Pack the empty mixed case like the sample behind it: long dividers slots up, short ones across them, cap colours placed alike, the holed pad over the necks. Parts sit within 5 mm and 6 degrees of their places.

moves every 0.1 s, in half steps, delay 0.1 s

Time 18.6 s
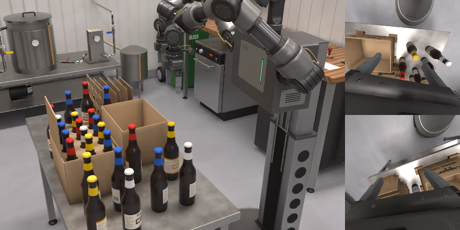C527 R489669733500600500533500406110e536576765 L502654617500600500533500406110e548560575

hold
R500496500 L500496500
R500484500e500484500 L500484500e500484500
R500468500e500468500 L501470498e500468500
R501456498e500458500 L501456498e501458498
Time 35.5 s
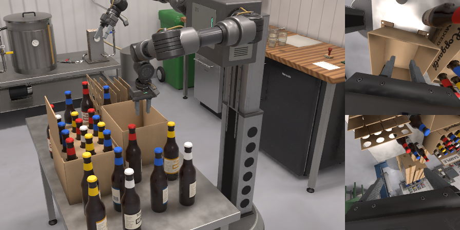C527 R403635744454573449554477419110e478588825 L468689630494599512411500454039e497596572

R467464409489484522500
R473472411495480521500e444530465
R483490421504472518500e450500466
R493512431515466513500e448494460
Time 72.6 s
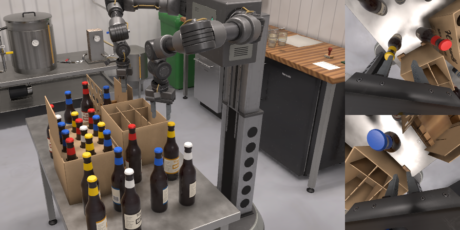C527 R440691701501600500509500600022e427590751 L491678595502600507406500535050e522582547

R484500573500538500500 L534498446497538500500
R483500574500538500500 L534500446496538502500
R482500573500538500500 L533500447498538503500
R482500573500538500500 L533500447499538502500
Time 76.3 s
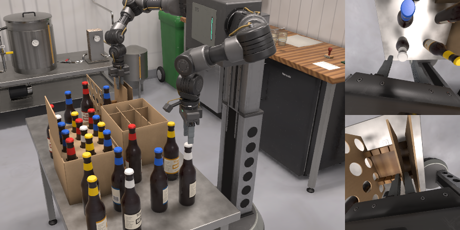C527 R426712756500600500589500546004e446602798 L516679554500600500478500598050e564582530

R502496501
R502478501
R500456500e506472512
R501426496
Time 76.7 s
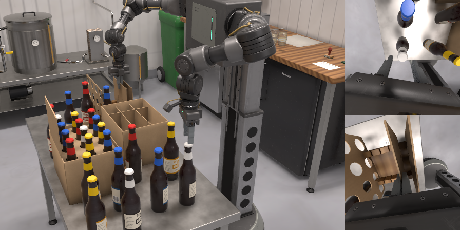C527 R426710756500600500589500546002e447601799 L516679554500600500478500598050e564582530

R503404492500496500500
R507396480500490500500
R511398464501482498500
R515404449501474498500
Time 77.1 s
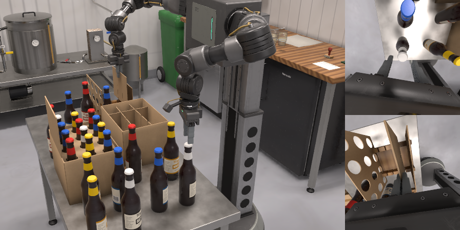C527 R427691754499600500587501549002e449593803 L516679554500600500478500598050e564582530

R516412437501468498500e476452468
R519418430501466498500e469442451
R521418426501464498500e470434446
R521420426500466500500e476420441
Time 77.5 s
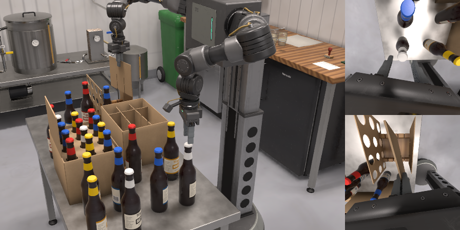C527 R430672741500600500574500567002e445582796 L516679554500600500478500598050e564582530

R520420428500466500500e482418440
R520420428498468499500e487428439
R521422426498468499500e494424436
R522432422500466500500e497422426
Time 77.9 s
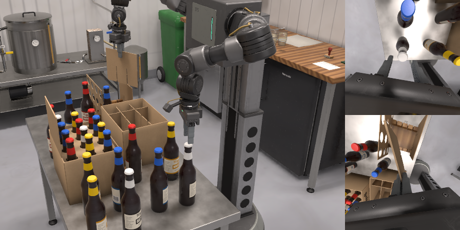C527 R435654726500600500555500583002e441566783 L516679554500600500478500598050e564582530

R524444416500464500500e494436419
R526468410501464498500e487460412
R525488404498464499500e485476405
R525500404498464499500
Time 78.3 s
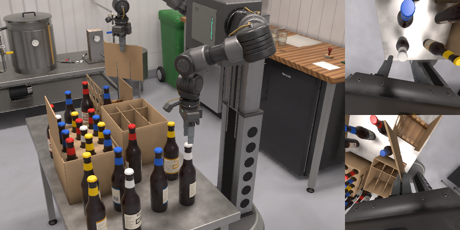C527 R440642708500600501531499595002e439552765 L516679554500600500478500598050e564582530

R526500403498466499500
R528500404500468500500
R528500404500468500500
R528498404499470502500e509492403
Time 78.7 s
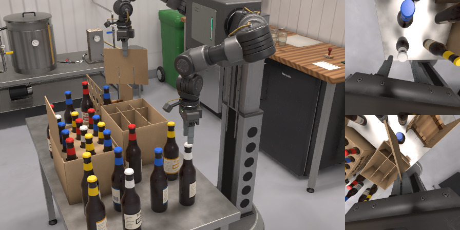C527 R446642687500600501506499600002e437550743 L516679554500600500478500598050e564582530

R528500404497472500500e515492405
R526512406498474499500
R524528412500476500500
R520558428499482502500e500550418
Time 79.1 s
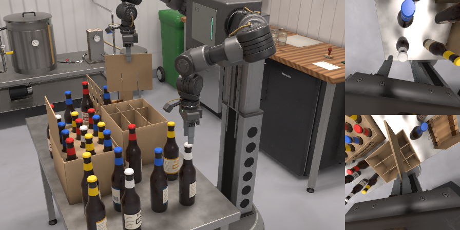C527 R452643666500600501484500599002e440549722 L516679554500600500478500598050e564582530

R513578448497488500500
R507572470498492499500
R503550490
R501528498
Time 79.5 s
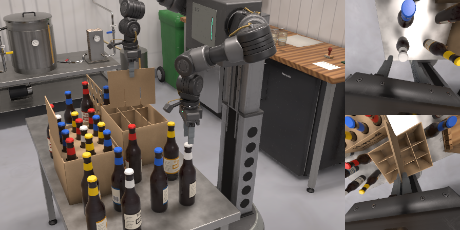C527 R455657653500600500474500596002e439560707 L516679554500600500478500598050e564582530

R502512501
R502504501
R500502500
hold
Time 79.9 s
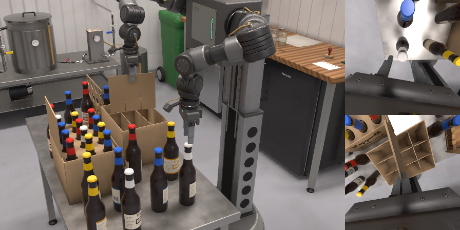C527 R456661653500600500473500596002e439564706 L516679554500600500478500598050e564582530

hold
hold
hold
R500498503
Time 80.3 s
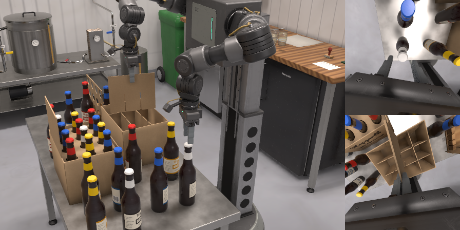C527 R456661653500600500474500596002e439564705 L516679554500600500478500598050e564582530

hold
R500500503
hold
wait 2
R500516500500498500500
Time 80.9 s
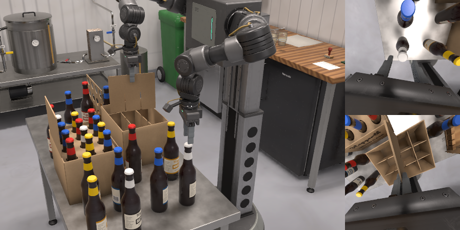C527 R456661654500600500474500596002e439564706 L516679554500600500478500598050e564582530

R500532500500494500500
R500532500500482500500
R500522500499474502500
R500514500499474502500
